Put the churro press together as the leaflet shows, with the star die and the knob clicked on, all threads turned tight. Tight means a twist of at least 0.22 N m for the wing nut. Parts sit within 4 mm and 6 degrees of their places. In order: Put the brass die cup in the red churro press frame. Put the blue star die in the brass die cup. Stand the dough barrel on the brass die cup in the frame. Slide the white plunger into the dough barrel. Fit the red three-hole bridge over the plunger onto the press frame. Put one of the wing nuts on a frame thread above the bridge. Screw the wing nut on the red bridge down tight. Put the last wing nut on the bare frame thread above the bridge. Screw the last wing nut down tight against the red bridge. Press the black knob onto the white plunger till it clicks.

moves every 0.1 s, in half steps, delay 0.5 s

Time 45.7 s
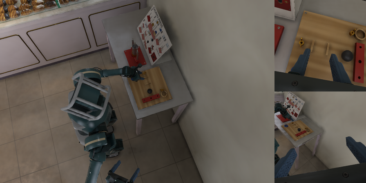C569 R496817272551541576584458466110e435862228 L522925444553583519534499406044e426913452

L533534417495502512500e575484481
L526526437495502509500e560480489
L517518456498500506500e541484493
L509510478497500503500e521492497
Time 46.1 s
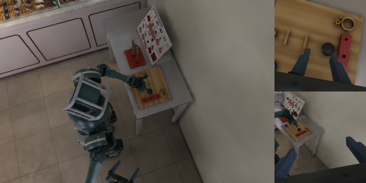C569 R496817272551541576584458466110e435862228 L530933425546587517534500406044e443909454

hold
hold
hold
hold
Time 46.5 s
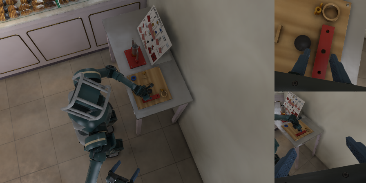C569 R496817272551541576584458466110e435862228 L536939411540590515534500406044e456905451

hold
L507512504e505492507
L516524506e511484512
L514526505e511484512
